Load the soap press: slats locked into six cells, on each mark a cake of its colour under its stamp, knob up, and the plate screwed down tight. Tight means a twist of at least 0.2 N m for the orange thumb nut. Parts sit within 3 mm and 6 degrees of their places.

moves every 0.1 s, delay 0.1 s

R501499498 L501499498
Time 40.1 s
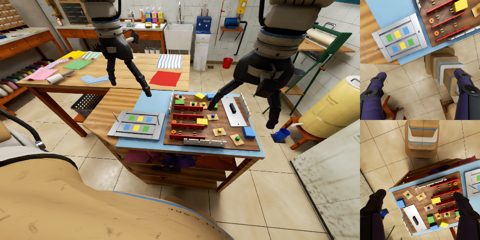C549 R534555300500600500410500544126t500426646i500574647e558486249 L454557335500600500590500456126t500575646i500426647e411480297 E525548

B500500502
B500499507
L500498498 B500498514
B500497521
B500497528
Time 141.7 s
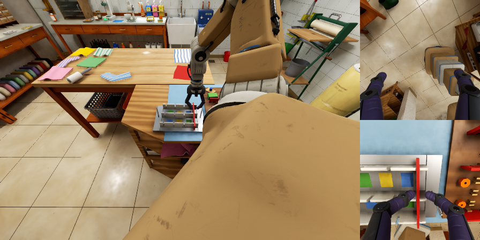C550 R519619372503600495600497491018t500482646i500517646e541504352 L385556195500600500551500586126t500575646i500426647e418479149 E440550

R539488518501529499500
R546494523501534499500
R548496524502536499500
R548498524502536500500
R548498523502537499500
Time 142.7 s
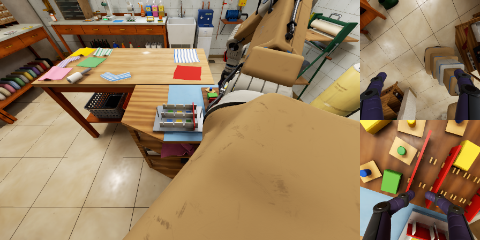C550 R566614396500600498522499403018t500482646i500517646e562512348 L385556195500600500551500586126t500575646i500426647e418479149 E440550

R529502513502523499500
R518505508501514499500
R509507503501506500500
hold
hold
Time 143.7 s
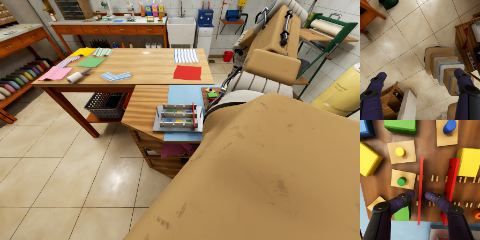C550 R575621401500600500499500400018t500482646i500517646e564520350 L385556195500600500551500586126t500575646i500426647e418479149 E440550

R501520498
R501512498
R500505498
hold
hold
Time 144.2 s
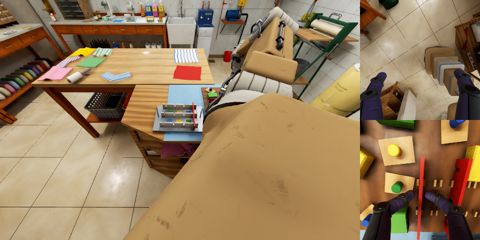C550 R575629400500600500499500400018t500482646i500517646e564526351 L385556195500600500551500586126t500575646i500426647e417479149 E440550

hold
R501498498500501500500
Rt500505500i500495500
hold
Rt500505500
Rt500505500i500495500
Rt500505500i500495500
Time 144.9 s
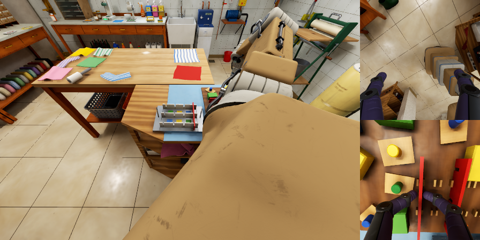C550 R575629400500600500499500400009t500487646i500513646e564526352 L385556195500600500551500586126t500575646i500426647e417479149 E440550

Rt500505500i500495500
Rt500501500i500499500
Rt500509496i500487494
Rt500517491i500475486
Rt500523486i500467479
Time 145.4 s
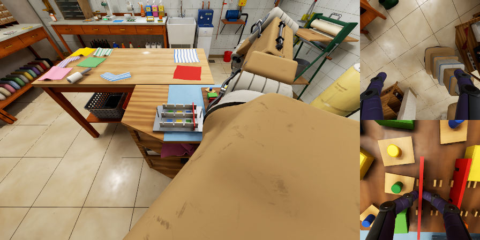C550 R575628400500600500499500400002t500491646i500510647e564526352 L385556195500600500551500586126t500575646i500426647e418479149 E440550

R500497499
R500492498
R499484498500499500500t500521488
R496472497500497500500
R492462495500495500500
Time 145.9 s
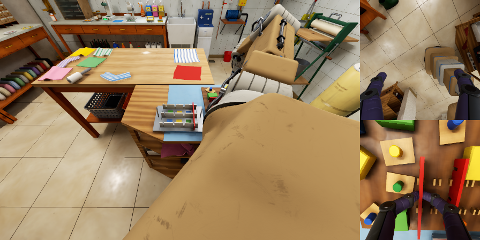C550 R575626400500600500499500400000t500493645i500509646e564524351 L385556195500600500551500586126t500575646i500426647e417479149 E440550

R485458492500491500500
R478460489500486500500
R469465485500480500500
R461470482499475501500
R454478479499471501500
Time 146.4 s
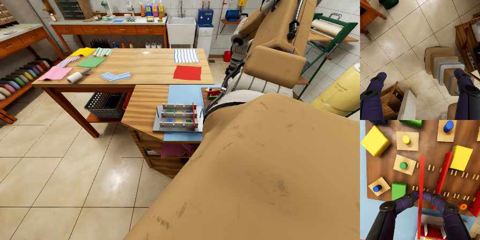C550 R565607397501600501519501402000t500493645i500509646e562506346 L385556195500600500551500586126t500575646i500426647e417479149 E440550

R450485478499469501500
R448491477500469500500
R446495476500467500500
R447498476499467501500
R449500477499468501500
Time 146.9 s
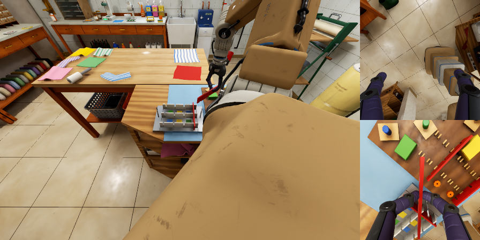C550 R539601386501600501568500426000t500493645i500509646e554495342 L385556195500600500551500586126t500575646i500426647e418479149 E440550

R448503477499468501500
R449506477499468501500
R455508480500472501500
R462512483500476501500
R470517486500482501500e481514513
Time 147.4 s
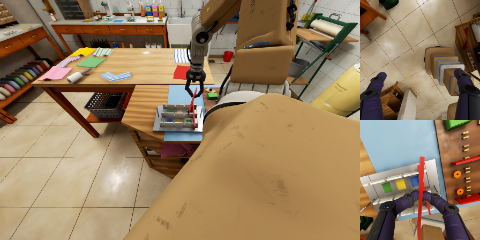C550 R513604376501600500597499474000t500493645i500509646e541493345 L385556195500600500551500586126t500575646i500426647e418479149 E440550

R477521489500486501500e484518514
R487520493500491501500
R494515497
R499508498500499501500
hold
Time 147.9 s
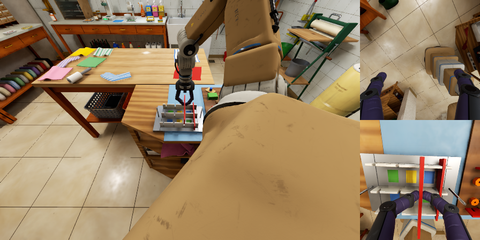C550 R503614371500600500600500496000t500493645i500509646e533500351 L385556195500600500551500586126t500575646i500426647e418479149 E440550

hold
hold
R500499499499500499500
R500501499498500497500
R500502499498500496500
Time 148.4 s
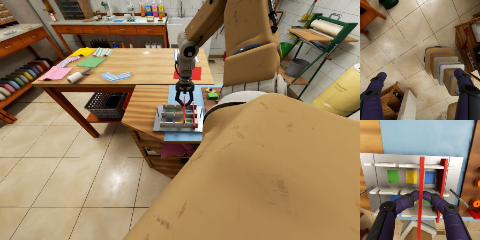C550 R503615371500600499600500497000t500493645i500509646e533500351 L385556195500600500551500586126t500575646i500426647e418479149 E440550

R500503498
R501504499499500499500
R501504499
R501504499
R500503499
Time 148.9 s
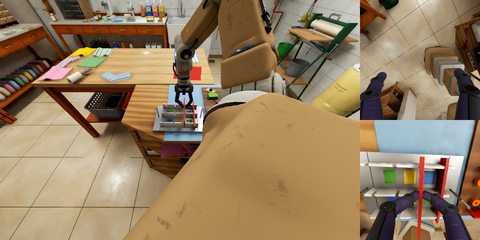C550 R503617371504600496600496497000t500493645i500509646e529502353 L385556195500600500551500586126t500575646i500426647e418479149 E440550

R500504499
R500504498
R501504498
R501503498t500520489i500467479
R501504499
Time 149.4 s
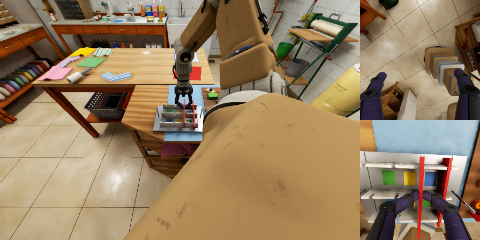C550 R503620371504600497600496497000t500493645i500509646e528504354 L385556195500600500551500586126t500575646i500426647e418479149 E440550

R501504499
R501504499
R501503499
R500503499
R500503499
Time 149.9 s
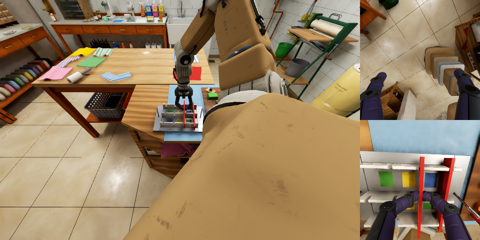C550 R503623371504600497600496497000t500493645i500509646e527507355 L385556195500600500551500586126t500575646i500426647e418479149 E440550

R500504498
R501504498
R501503499
R501503499
R500502499
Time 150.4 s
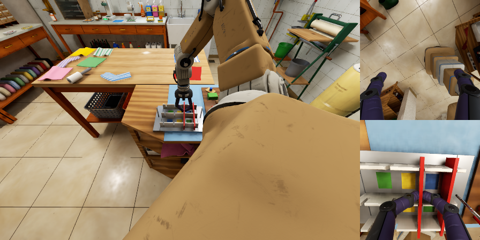C550 R503626371504600497600496497000t500493645i500509646e527508355 L385556195500600500551500586126t500575646i500426647e418479149 E440550

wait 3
Rt500511495i500482491
Rt500499500i500499500
Rt500498500i500502500
R501499499t500496500i500504500
Rt500493500i500507500
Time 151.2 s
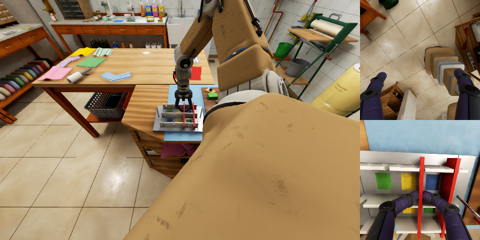C550 R503627371504600497600496497003t500491646i500511647e526509356 L385556195500600500551500586126t500575646i500426647e418479149 E440550

Rt500492500i500507500
Ri500504500
hold
R501495498
R501490498
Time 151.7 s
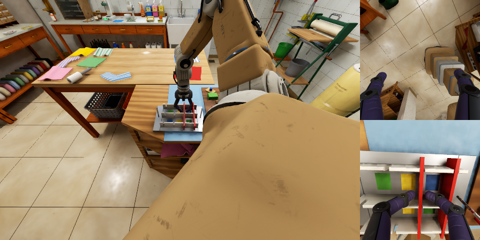C550 R503627371504600497600496497018t500482645i500517646e527509356 L385556195500600500551500586126t500575646i500426647e418479149 E440550

R503481499501502499500
R507471500501505499500
R517468502500511500500
R531475504500518500500
R543483506501525500500
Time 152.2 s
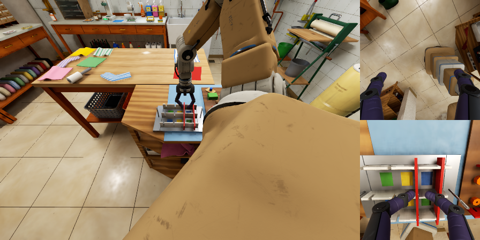C550 R506617372504600497599496489018t500482645i500517646e533502352 L385556195500600500551500586126t500575646i500426647e418479149 E440550

R550489507501530500500
R554493507501533500500e536497489
R554496507501533499500
R553497507501533499500
R553498507501533500500
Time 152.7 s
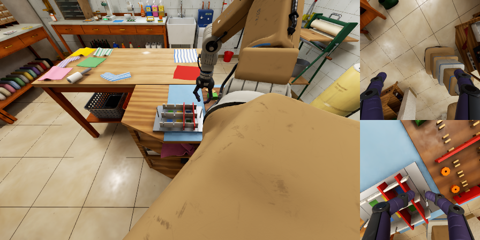C550 R530612376502600497580497440018t500482645i500517646e552499346 L385556195500600500551500586126t500575646i500426647e418479149 E440550

R555499507501533500500
R555499507502532499500
R553500507502532499500
R549501506501530499500
R543503505501526500500
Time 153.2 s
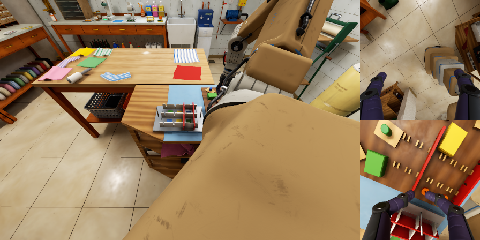C550 R558612380500600499534499406018t500482645i500517646e565500341 L385556195500600500551500586126t500575646i500426647e418479149 E440550

R537504505501523500500
R527507503501516499500
R514510501501508499500
R505509499
hold
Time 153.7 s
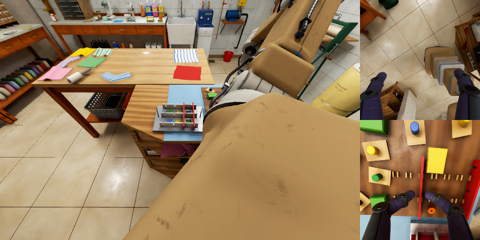C550 R574616382500600500500500400018t500482645i500517646e570506340 L384556195500600500551500586126t500575646i500426647e417479149 E440550

hold
hold
R501504498
R501511497
R501519497
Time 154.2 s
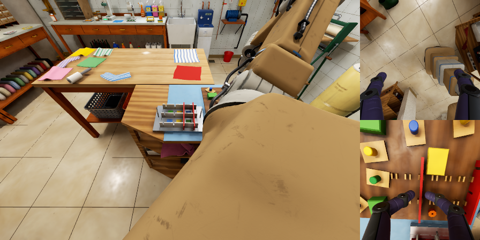C550 R575619382500600500499500400018t500482645i500517646e570507341 L385556195500600500551500586126t500575646i500426647e417479149 E440550

R501523497
R501520498
R500513498
R500505498
R500501498
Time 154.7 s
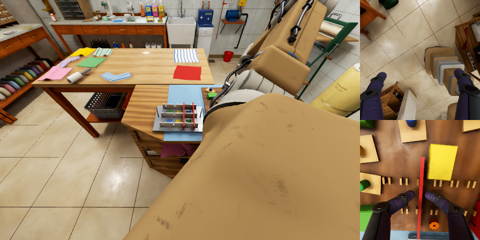C550 R575628382500600500499500400018t500482645i500517646e571514344 L385556195500600500551500586126t500575646i500426647e417479149 E440550

hold
hold
Rt500504500i500496500
hold
Ri500496500
Rt500504500i500495500
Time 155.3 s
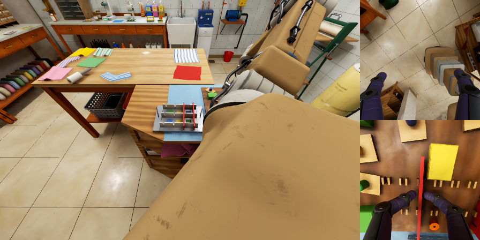C550 R575629382500600500499500400012t500486645i500514646e571514344 L385556195500600500551500586126t500575646i500426647e417479149 E440550

hold
Rt500504500i500496500
Rt500504500i500495500
Ri500495500
Rt500503499i500494498
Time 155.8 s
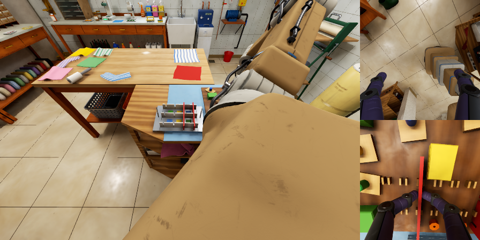C550 R575628382500600500499500400003t500490646i500510647e571514344 L385556195500600500551500586126t500575646i500426647e417479149 E440550

Rt500511494i500481490
Rt500519489i500471481
Rt500521487i500469479
R501497499t500521488i500469480
R501491499
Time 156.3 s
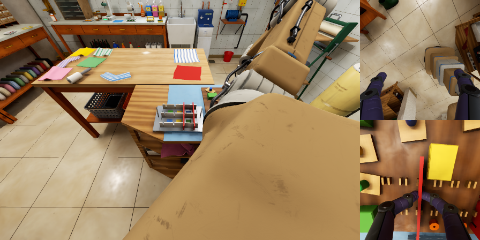C550 R575629381500600500499500400000t500492645i500508646e571514344 L385556195500600500551500586126t500575646i500426647e417479149 E440550

R500483499
R500471499
R499460499
R491455497500496500500
R481457496500490500500
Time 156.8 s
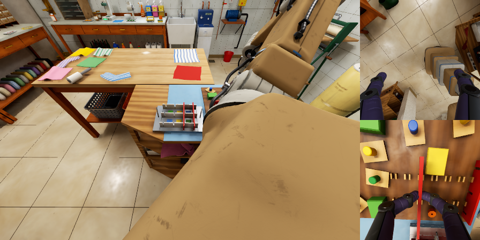C550 R574616382500600500500500400000t500492645i500508646e570506340 L384556195500600500551500586126t500575646i500426647e417479149 E440550

R468466495499483500500
R457473494499478500500
R449482492499474500500
R444488492500471501500
R442493492500470501500
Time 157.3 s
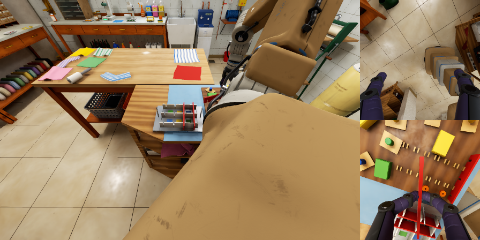C550 R554602379501600500535500406000t500492645i500508646e563493336 L385556195500600500551500586126t500575646i500426647e418479149 E440550

R441495492500469501500
R443498491499470501500
R442499491499470501500
R442499492500470501500
R442499492500470501500e469505513
